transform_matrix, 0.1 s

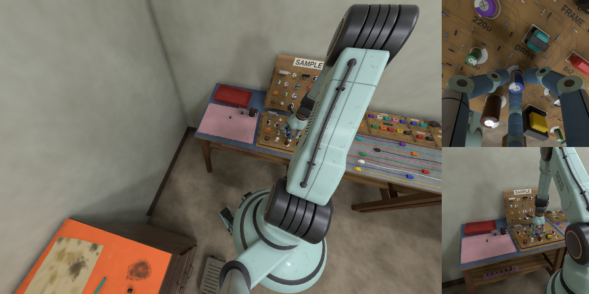R 228 -403 33, 2 -1 -100, -71 -71 -1, 20, tips 0 -17 146, 16 10 146, -15 9 145. Base. Head -32 61. Camera 29 175 728, 41 -26 -87, -53 -85 0
matrix: 0.708 -0.706 0.018 0.228 -0.706 -0.708 -0.008 -0.403 0.018 -0.007 -1.000 0.033; gripper: 0.020; thumb: 0.000 -0.017 0.146; index: 0.016 0.010 0.146; middle: -0.015 0.009 0.145
base: 0.000 0.000 0.000
head: -0.557 1.065

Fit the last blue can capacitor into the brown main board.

matrix: 0.717 -0.697 0.018 0.234 -0.697 -0.717 -0.008 -0.398 0.019 -0.007 -1.000 0.049; gripper: 0.024; thumb: 0.000 -0.021 0.146; index: 0.017 0.011 0.146; middle: -0.017 0.010 0.145
head: -0.557 1.063
